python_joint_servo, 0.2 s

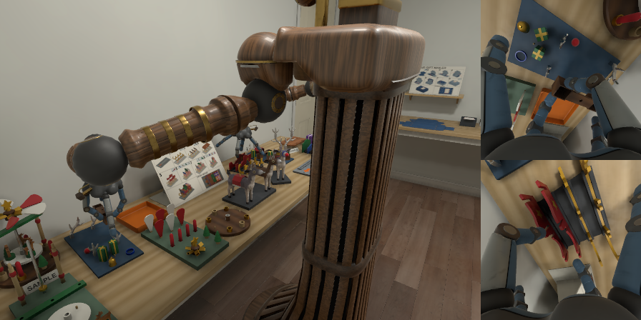R joints 64 84 -107 99 76 -68 -77, 693 -413 116, 13 1 -99, -43 90 -5, 86, tips 0 -53 179, 146 0 157, 0 52 179, -146 0 157. L joints 77 80 -102 104 75 -76 -81, 624 495 135, 9 0 -100, 35 93 3, 28, tips 0 23 178, 126 0 172, 1 -24 178, -125 0 172. Torso joints 382. Base. Camera -368 931 711, 58 -74 -35, -79 -61 -2
right.servo_j([1.116, 1.458, -1.869, 1.722, 1.326, -1.182, -1.345])
right.gripper.move(0.086)
right.move_thumb(0.000, -0.053, 0.179)
right.move_index(0.146, 0.000, 0.157)
right.move_middle(0.000, 0.052, 0.179)
right.move_ring(-0.146, 0.000, 0.157)
left.servo_j([1.337, 1.403, -1.788, 1.814, 1.307, -1.322, -1.412])
left.gripper.move(0.028)
left.move_thumb(0.000, 0.023, 0.178)
left.move_index(0.126, 0.000, 0.172)
left.move_middle(0.001, -0.024, 0.178)
left.move_ring(-0.125, 0.000, 0.172)
torso.move(0.382)
base.move(0.000, 0.000, 0.000)

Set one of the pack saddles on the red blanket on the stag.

right.servo_j([1.115, 1.459, -1.868, 1.723, 1.327, -1.183, -1.345])
right.gripper.move(0.087)
right.move_middle(0.000, 0.053, 0.179)
left.servo_j([1.340, 1.467, -1.729, 1.870, 1.386, -1.376, -1.417])
left.gripper.move(0.013)
left.move_thumb(0.000, 0.010, 0.172)
left.move_index(0.119, 0.000, 0.176)
left.move_middle(0.000, -0.005, 0.168)
left.move_ring(-0.117, 0.000, 0.176)
torso.move(0.380)
